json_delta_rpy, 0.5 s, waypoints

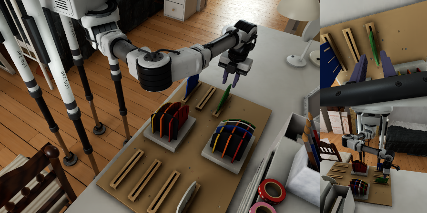R 704 178 139, 0 0 -100, 100 -5 0, 29. Base. Camera 828 -584 773, -34 59 -73, 86 51 1

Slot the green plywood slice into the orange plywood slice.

{"arm": {"position": {"x": 0.7, "y": 0.2, "z": -36.2}, "rotation": {"roll": 0.0, "pitch": 0.0, "yaw": -0.1}, "grip": 0.19}, "base": {"forward": -0.1, "left": 0.1, "turn_left": 0.0}}
